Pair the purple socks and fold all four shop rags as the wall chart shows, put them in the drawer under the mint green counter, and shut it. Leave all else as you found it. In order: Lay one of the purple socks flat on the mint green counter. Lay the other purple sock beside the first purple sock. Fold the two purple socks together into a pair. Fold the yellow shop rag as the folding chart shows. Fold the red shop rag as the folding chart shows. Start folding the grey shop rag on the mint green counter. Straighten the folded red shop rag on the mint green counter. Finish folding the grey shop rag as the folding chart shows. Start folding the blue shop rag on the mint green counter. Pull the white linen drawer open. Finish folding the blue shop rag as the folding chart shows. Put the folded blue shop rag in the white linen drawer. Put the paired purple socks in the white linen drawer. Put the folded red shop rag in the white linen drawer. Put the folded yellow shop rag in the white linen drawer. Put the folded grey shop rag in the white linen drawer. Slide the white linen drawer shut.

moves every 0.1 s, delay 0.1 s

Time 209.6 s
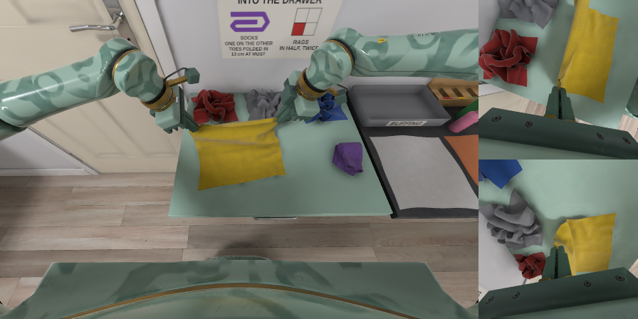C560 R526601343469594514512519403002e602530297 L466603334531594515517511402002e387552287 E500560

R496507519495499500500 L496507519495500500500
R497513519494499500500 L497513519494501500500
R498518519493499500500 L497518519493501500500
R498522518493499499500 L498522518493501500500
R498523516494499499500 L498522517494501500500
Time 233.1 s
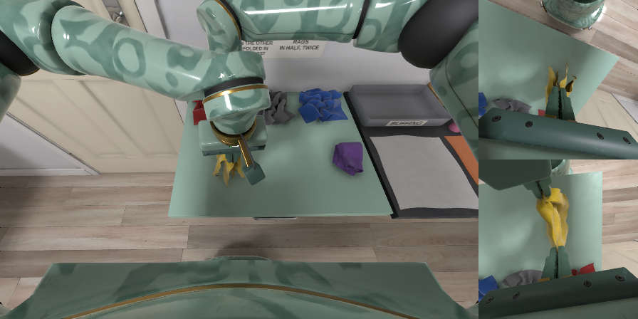C560 R489589328495599484401493487003e558525309 L493591303494599516401497486003e426527307 E500560

R478498495500502504500 L477498495500502504500
R472499496500503504500 L471498494500502505500
R466499495500503505500 L465499494499502506500
R462498495500503506500 L461499494499502507500
R460499495500503506500 L457499494499502507500
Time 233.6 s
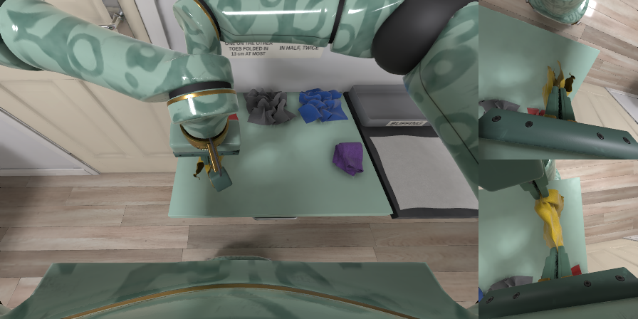C560 R476588325487598483401486491003e550527309 L479591300487598516401489489003e417523305 E500560

R458498494500503506500 L455499494499502507500
R457499494500503506500 L454499494499502507500
R458499495500504506500 L456499494499502507500e469494483
R461499495500503506500 L458499495500502507500
R464499495500503506500 L461499496500502507500
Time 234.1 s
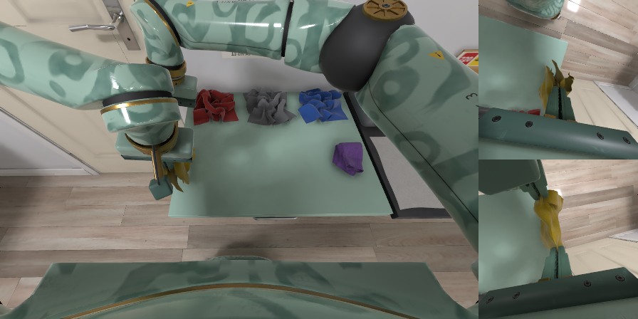C560 R454588323477596483403476497003e535531306 L456590297477596515403478493003e401519297 E500560

R469499496501503505500 L466499496499501506500
R474498497501502504500 L473499497499501505500
R481499498500501503500 L480499498
R488500499500501502500 L487499498500501502500
R495500499 L494499499
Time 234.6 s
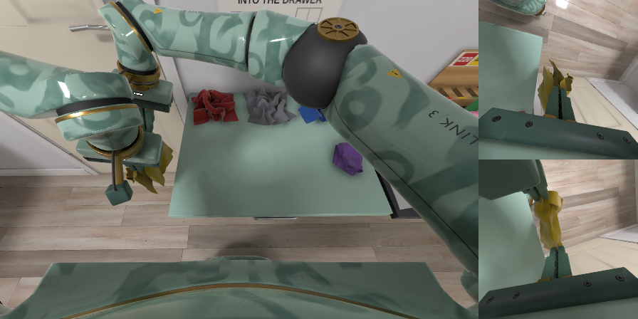C560 R440588321470594484405470501003e523534301 L441590296470594515405471496003e389516288 E500560

R499499500 L498500500500500501500
R500499500500500501500 L500500500
hold
hold
hold
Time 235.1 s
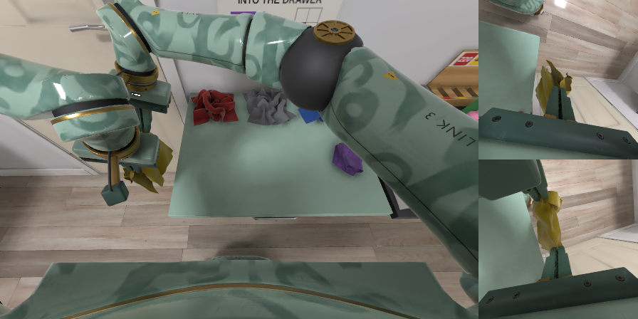C560 R439588321469594484405469501003e522534300 L440590296469594515405470496003e388516287 E500560

hold
hold
hold
hold
hold
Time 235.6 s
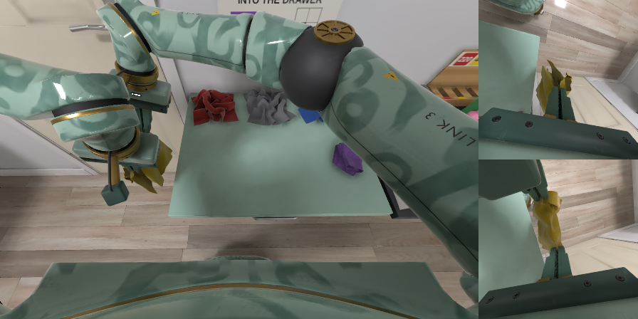C560 R439588321469594484405469501003e522534300 L440590296469594515405470496003e388516287 E500560

hold
hold
hold
hold
hold
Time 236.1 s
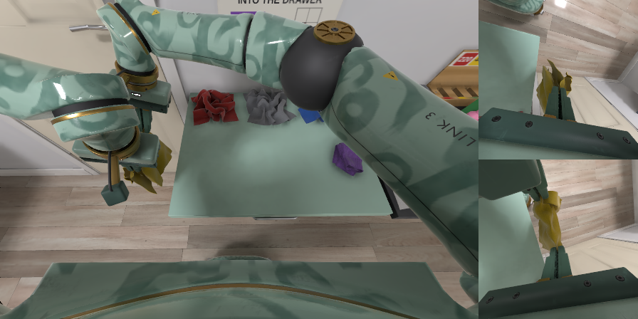C560 R439588321469594484405469501003e522534300 L440590296469594515405470496003e388516287 E500560

hold
hold
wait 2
R501504499 L500504499
R501510498 L501510498
R501518498 L501517497
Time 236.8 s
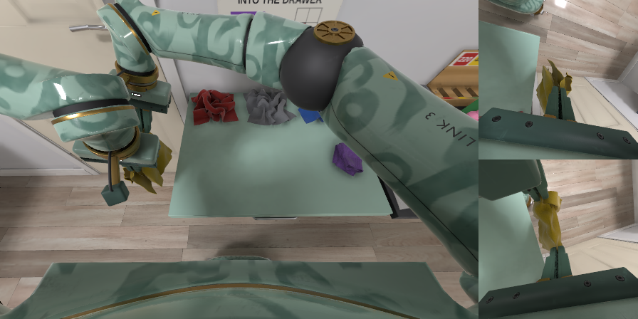C560 R440588321469594484405469501003e522535300 L440591296469594515405470496003e388517288 E500560

R501523497 L501523496
R501527496 L501527496
R501528495 L502528496
R502525495 L502526496
R502521496 L502521496
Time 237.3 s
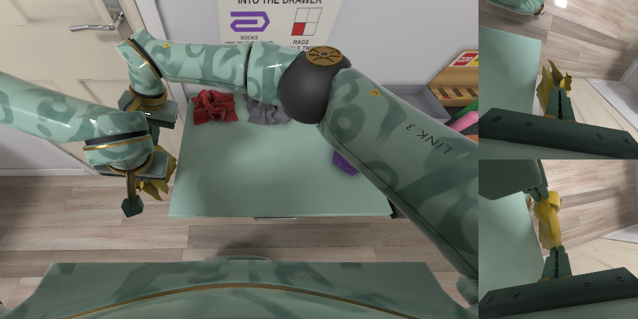C560 R440601320469594484405469501003e523542300 L441603294469594515405469496003e391524291 E500560

R504516496 L504516496
R506512496 L506512495
R510509496 L510509496500500501500
R513508496 L512508496
R516507495500500501500 L516507496
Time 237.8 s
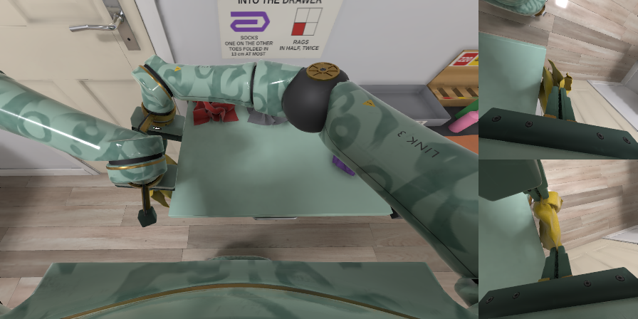C560 R443609318469594484405469501003e526547301 L443612292469594515405469496003e395530295 E500560

R517507495 L518507495500500501500e520512512
R519506495499500501500 L520506495
R520506495499500501500 L520506495
R521506495 L521506495500500501500
R521506495500500501500 L521505496
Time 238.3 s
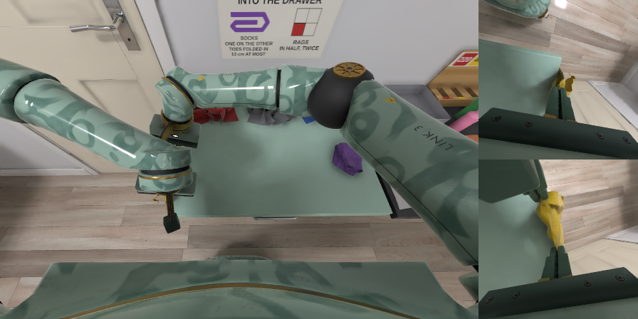C560 R452613316468593484405468501003e538549305 L453616290468593515405468496003e407536302 E500560

R521506496 L521505496500500501500
R520506496500500502500 L520506496500500501500
R520507496 L520507496500500502500
R521507496499500502500 L520508496500500502500
R522508496499500503500 L522508496500500503500
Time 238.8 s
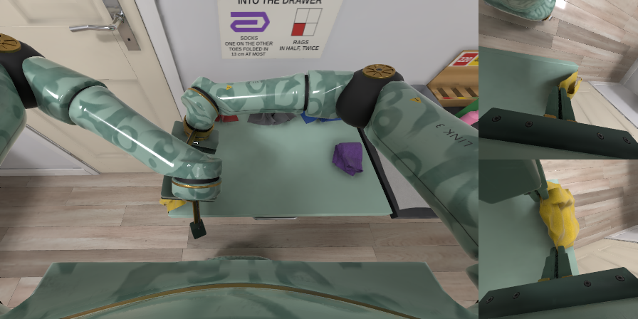C560 R463617314466593485406465501003e550551307 L463619288465593515406465496003e421540306 E500560

R523509496500500504500 L523508496500500503500
R524509497500500504500 L524508496500500503500e533513501
R524508496500500504500 L524508496500500503500e530513500
R521507497499500503500 L521507497500500504500
R517506498500500503500 L517506497500500503500
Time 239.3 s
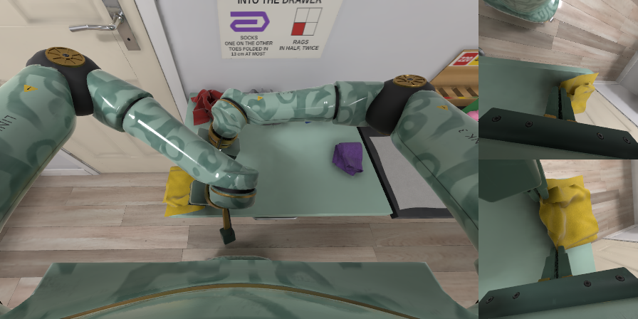C560 R475621312460590484409459502003e565555307 L475623287460590515408460495003e437546308 E500560

R513505498500500502500 L512504498500500502500
R508503498500500502500 L508503499500500501500
R504501499 L504501499500500501500
hold
hold
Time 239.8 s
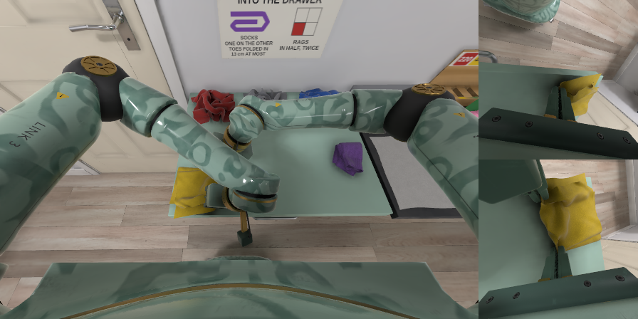C560 R481623312456589484410456502003e572557305 L481626286456589514410457495003e445548307 E500560

hold
R502499502 L503500502
R505500505 L505501505
R506501507 L506501506
R506501506500500500510 L506501506500500500510
R504500504500500500507 L504500504500500500507
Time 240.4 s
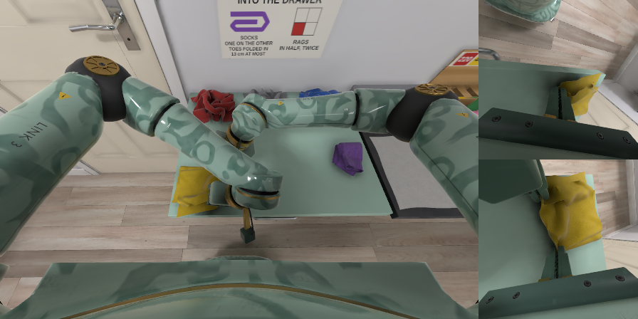C560 R482624313456589484410456502003e573557305 L483626288456589514410456495003e446548307 E500560

R501500501 L501500501
R500500500500500500497
hold
R500500500500500500505 L500500500
hold
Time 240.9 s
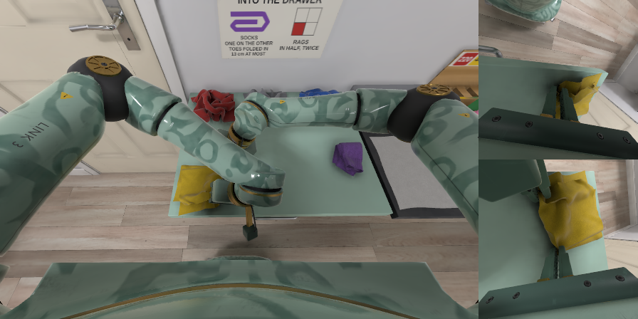C560 R483624314456589484410456502005e574557305 L484626289456589514410456495009e447548307 E500560

hold
R500499499500500500497
hold
R500499499500501500513 L500500499500500500509
R500500500
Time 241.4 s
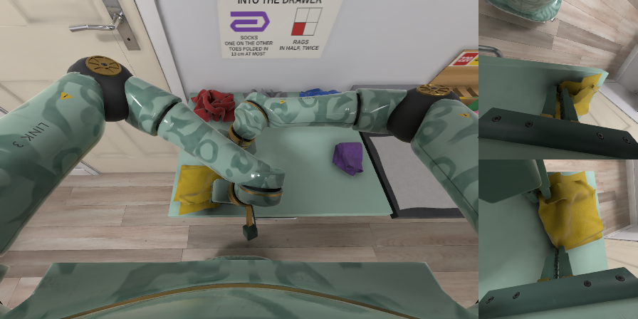C560 R483624314456588484410456502004e574557305 L484626289456589514410456495009e447548307 E500560

hold
hold
R501499499 L500499500
R504494500500499499500 L503495500
R508488502 L506489500500500499500
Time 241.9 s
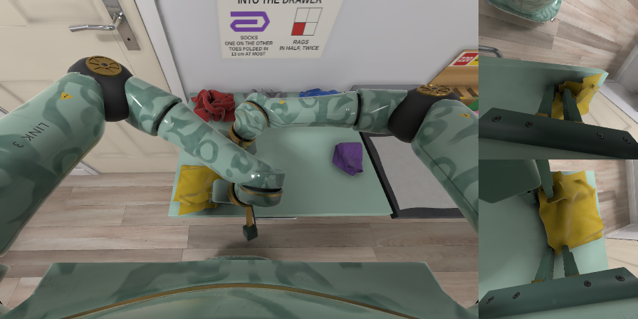C560 R483624314456589484410456503017e574557305 L484626289456589514410456495018e447548307 E500560

R513481504500500498500 L509483499500500498500
R516477505500500498500 L511479499500500498500
R515478504500500498500 L510481499500500498500
R511484503 L508485500e500494501
R506492501500500499500 L504492499
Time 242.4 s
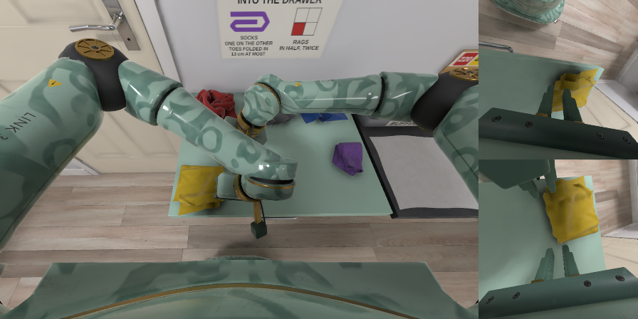C560 R490614317459590484409459502017e579551305 L489617289459590514409459495018e448542307 E500560

hold
R500499500
hold
R500499500500500500503 L499499500
R502496501501498499500 L499496501500500498500
R505492503502496498500 L498491503500499497503
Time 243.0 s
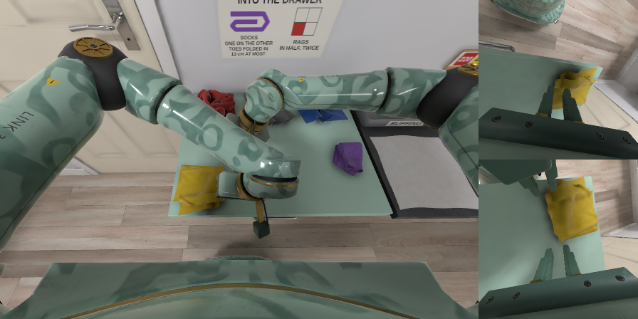C560 R491613317460590484409459502020e581549305 L489616289459590514409459495018e449542307 E500560

R508487506504493497500 L496485506500497495500
R511483510506490497500 L495479508500496493503
R513481512507487496500 L494476509500495492500
R514480513507486495503 L492476510500494492500
R513482512507486496500 L492480511500494492500
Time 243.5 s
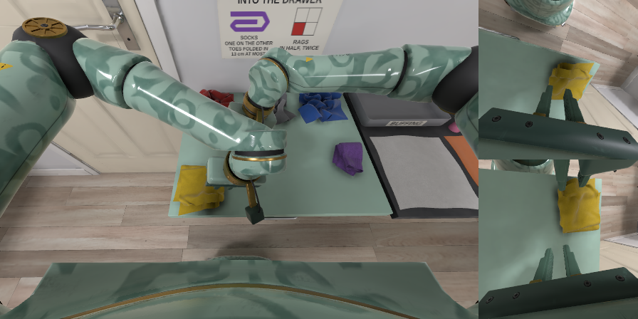C560 R496605321467594487408465482020e581542306 L487607293469594512405470489023e439537308 E500560

R511485512507486497500 L492484512500495493500
R509490510506486498500 L493489511500495494500
R508493509505487498503 L492492511500495495504
R507494509505487498500 L491494511500495495500
R506494509506487499500 L491494512500495495503
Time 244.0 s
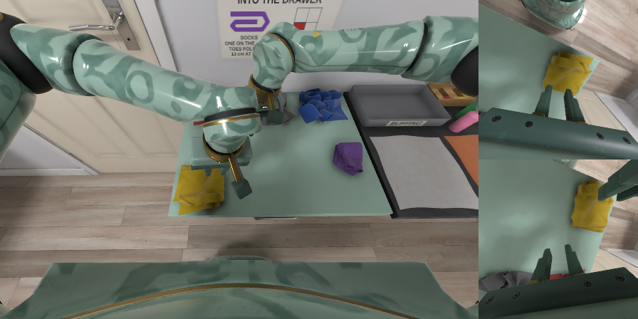C560 R501599327474596490414472457026e581534306 L483600299479597509404481480027e425534307 E500560

R506494508506486499500 L491494512500494495500e478505495
R507495508505486499500 L491495512500494495500
R506495508505486499500 L490495513500495496500
R506496508505486499503 L489495514500495496500
R506496508505486499500 L489496514500495496503
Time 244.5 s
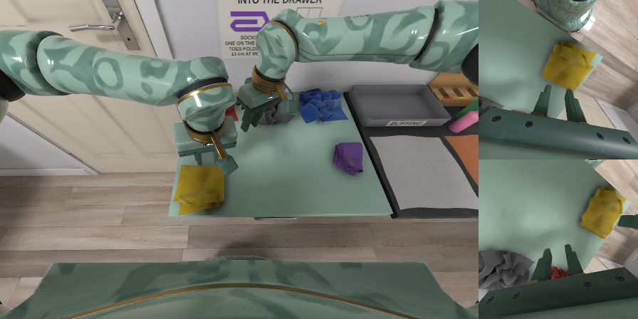C560 R505596332478597494428479434026e581530306 L478597305487599507405490471027e414536304 E500560

R505496508505486499500 L489497513500494495500
R504496508505486499500 L489496513500494496500
R504496508505485499500 L489496514500495496500
R504497507504485499500 L489497514500495496500
R504498507504485499503 L489497514500495496500
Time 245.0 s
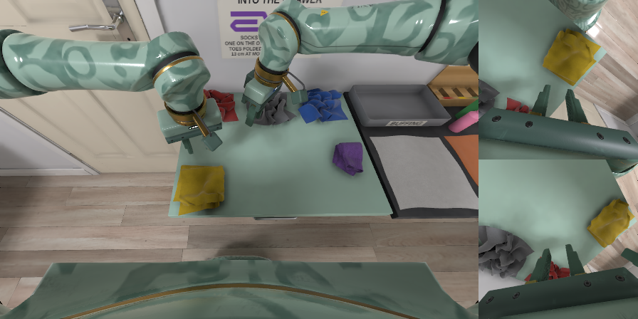C560 R507595336480598497448487416029e581527306 L472596313494600506408497461030e404536301 E500560

R503498506504486499500 L490498513500495497503
R503497507505486499504 L490498513500495497500
R502498506504486499500 L491498512500495497500
R501499506504485499500 L491499512500495497500
R500500505504485499500 L491500512500495498500
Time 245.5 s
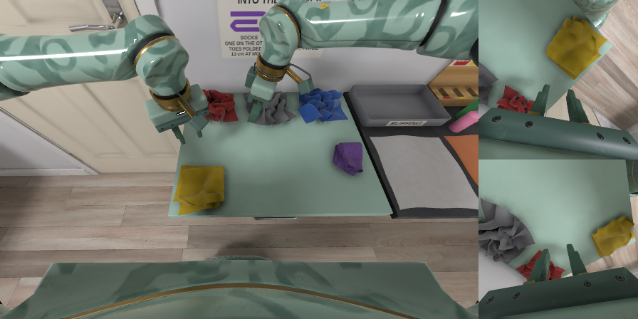C560 R508594340482598499471494404033e580526306 L466595320499600505412502453033e398537297 E500560

R500500506504485499500 L491500512500495498500
R500501506503484498500 L491501512500495498500
R499502506503483498500 L490502513500495497500
R499502506504482498500 L490502514500495497500
R500502506504482499500 L490503514500495498500
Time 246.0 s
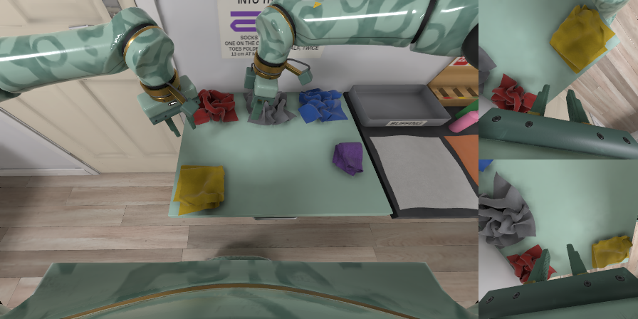C560 R508595343485599500500501400033e577525307 L461596327503600505417505445033e394539294 E500560

R500503506504482499500 L491504513500495498500
R499504506504482498500 L491504514500494498500
R499504505504481498500 L490504514500494498500
R499503505503482498500 L490504513500495498500
R499503505503483498500 L491505512500496498500
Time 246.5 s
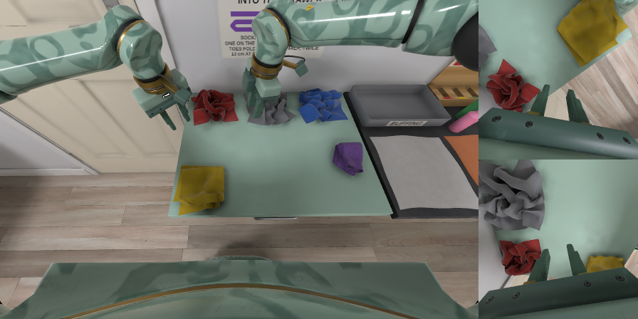C560 R508597346487599503534507406033e574525307 L456598334506600505423508437033e392541293 E500560

R499504505503483498500 L492505512500496498500
R499504505503484498500 L492504511500495498500
R500504504503485499500 L493503511501495498500
R500503503502487499500 L494504510500496499500
R500503503502488499500 L494504508500497499500
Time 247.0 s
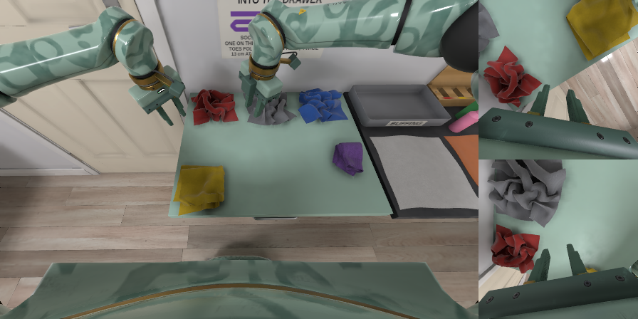C560 R507599349489599504559510420033e572526308 L452601340510599505428511431033e390543292 E500560

R499502502501490499500 L495503506500498499500
R499501502501492499500 L496502505500498499500
R499501501501495499500 L498501504
R500501501501497499500 L499500502500499500500
L499500501
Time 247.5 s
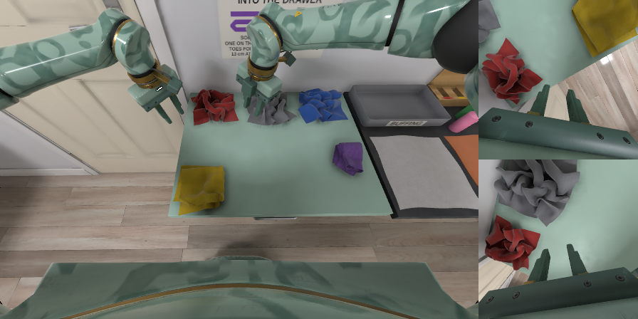C560 R507600350490599505571511430033e570527308 L450602343511599505431511429033e390544292 E500560

hold
hold
hold
R499501501501498499500 L500501500500499499500
R496503504501497498500 L499502501
R492507507502495496500 L497505503499498498500
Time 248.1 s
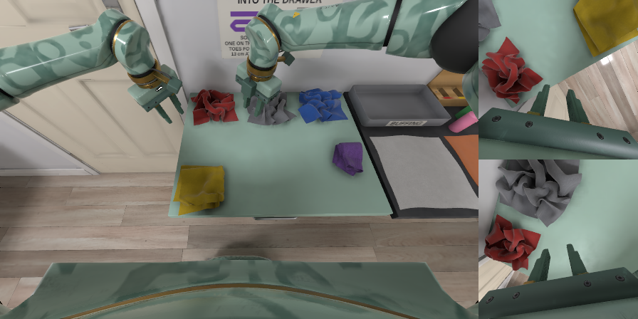C560 R507601351491599506572510432033e569527308 L449603344511599505432511428033e390544292 E500560

R490511511503494494500 L496507505498498497500
R488514513504492492500 L495509506498497496500
R487516515504491492500 L496509507498497495500
R486517515504492492500 L496509506498497495500
R486517515503493493500 L496508506498497496500
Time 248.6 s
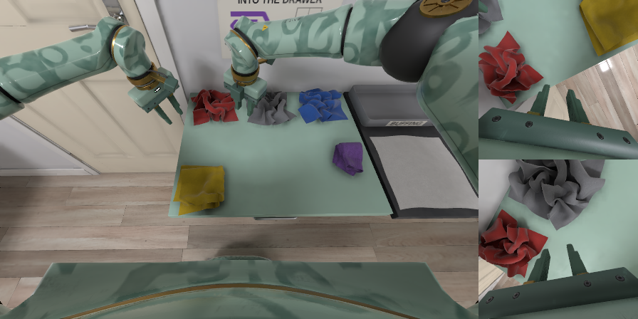C560 R501608357502600510581505442033e555530309 L447607346517598502436513424033e390547291 E500560

R487517513503494494500 L497506504
R489517512502496496500 L498504503499498498500
R491517509502498498500
R492518508 L500500500
R494516506
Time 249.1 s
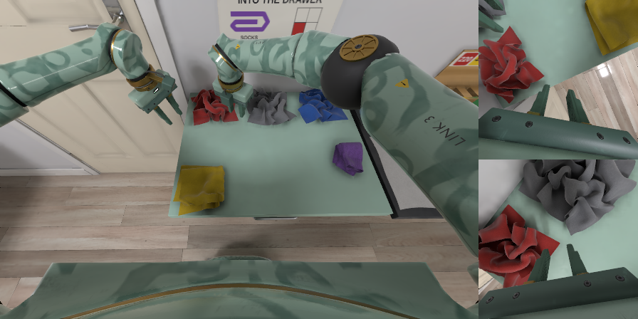C560 R495617363508599513586499448033e539540307 L446610348521598500439514422033e391549291 E500560

R496512504
R498506502
hold
hold
hold
R500502501
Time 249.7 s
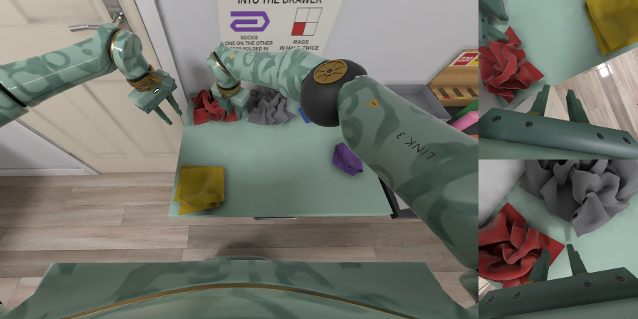C560 R494622365508599514585500448033e532546304 L446610348521598501439514422033e391549291 E500560

R500505501
R500508501
R500508502
R500507500
R500504500
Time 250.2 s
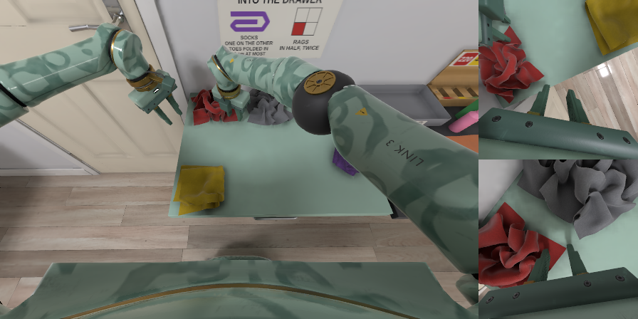C560 R494625366508599513585500448033e529550302 L446610348521598501439514422033e391549291 E500560

R500503500
R500502499
hold
hold
hold
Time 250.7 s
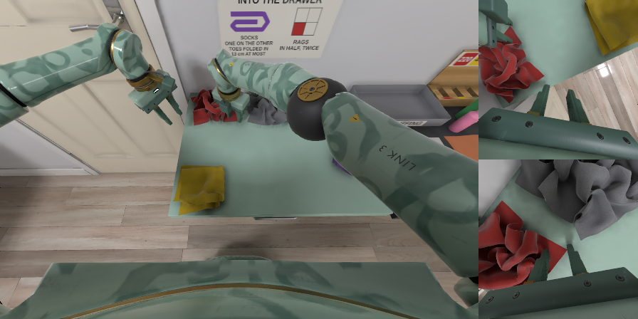C560 R494627366508599514585500448033e528552301 L446610348521598501439514422033e391549291 E500560

R500501500
R500502500
hold
hold
R501503499499500500492
